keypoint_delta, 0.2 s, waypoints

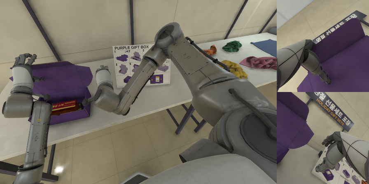R -194 393 470, -17 74 65, -20 -67 72, 86, tips 10 0 134, 25 102 136, 7 102 135, -12 102 131. L -518 320 481, -23 32 92, 9 95 -31, 104, tips 9 10 133, 25 -112 135, 6 -113 136, -12 -113 132. Base. Head -27 46. Camera 1386, 0 72 70, 100 0 0

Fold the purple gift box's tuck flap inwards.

R499500502502504496500498502t500500500i500500500m500500500r500500500 L504531487492481514500475494t500500500i500503501m500500500r500500500 B500500500 E501500
